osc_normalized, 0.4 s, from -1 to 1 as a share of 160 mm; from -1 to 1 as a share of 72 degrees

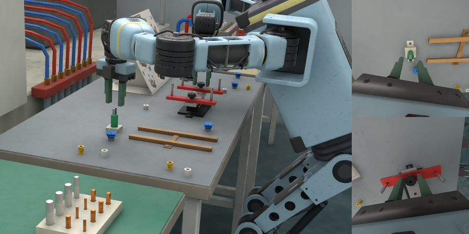R 352 -91 84, -1 0 -100, -100 2 1, 36. L 533 290 97, 0 0 -100, -96 27 0, 36. Base. Camera -25 1723 581, 23 -92 -32, -96 -27 6

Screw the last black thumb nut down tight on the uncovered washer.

[-0.002, 0.001, -0.001, 0.005, -0.003, 0.653, 0.34, 0.000, 0.000, 0.000, 0.000, 0.000, 0.000, 0.35, 0.000, 0.000, 0.000]
